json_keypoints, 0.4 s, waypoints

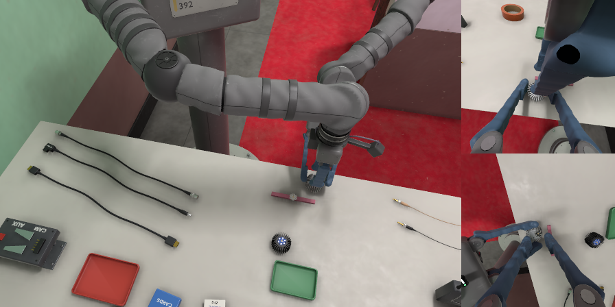R 544 146 85, -1 0 -100, 85 -53 -1, 30. L 533 154 46, 63 -39 -67, -53 -85 1, 44. Camera 913 -186 820, -55 16 -82, 31 95 -2
{"right": {"points": [544.8, 146.0, 205.3, 522.4, 159.0, 85.5, 564.8, 132.6, 85.1]}, "left": {"points": [457.4, 201.2, 127.0, 515.8, 126.6, 46.6, 549.6, 181.3, 46.1]}}

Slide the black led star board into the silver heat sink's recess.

{"right": {"points": [557.8, 163.9, 195.2, 536.5, 177.2, 75.2, 578.9, 150.8, 75.1]}, "left": {"points": [472.2, 217.9, 116.3, 534.4, 148.3, 36.3, 562.5, 194.4, 36.3]}}
